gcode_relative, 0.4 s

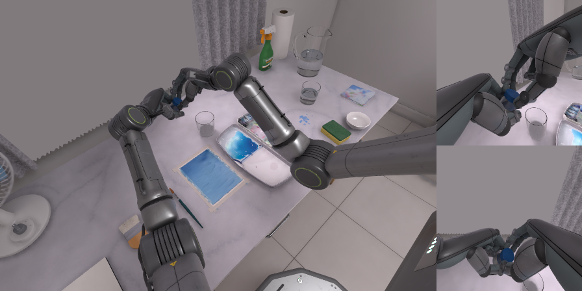R 792 -86 241, 31 45 -84, 93 -33 17, 28, tips 19 36 147, 29 80 150, 7 82 149, -11 48 71, -25 48 64. L 812 -80 188, 2 -56 -83, -85 42 -31, 0, tips 30 -41 145, 20 -61 145, 8 -55 71, -12 -51 66, -26 -50 60. Camera 246 181 728, 50 -38 -78, -66 -75 -6

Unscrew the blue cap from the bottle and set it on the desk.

T1 G91 G1 X0.6 Y-1.9 Z-0.7 A-12.7 B-11.8 C27.0 S12.6
T1 M100 (ring) -0.9 0.1 -1.9
T1 M100 (little) -0.3 1.1 -2.4
T2 G91 G1 X-0.1 Y-0.4 Z0.1
